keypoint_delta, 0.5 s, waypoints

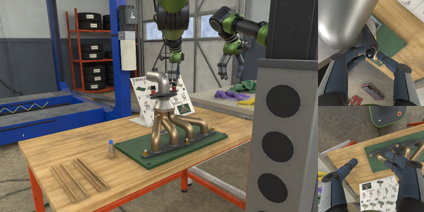R 309 132 1013, 0 100 0, -88 -1 -47, 62, tips 0 -40 145, 12 39 146, -12 39 147. L 72 175 1137, -7 98 -19, 35 20 92, 24, tips 0 21 145, 12 -19 146, -12 -20 146. Base. Camera 453, 0 25 97, 100 1 0

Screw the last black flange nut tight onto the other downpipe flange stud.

R500500500504500502496500498t500500500i500500500 L500501501497500496504501503t500499500i500501500m500502500 B500500500
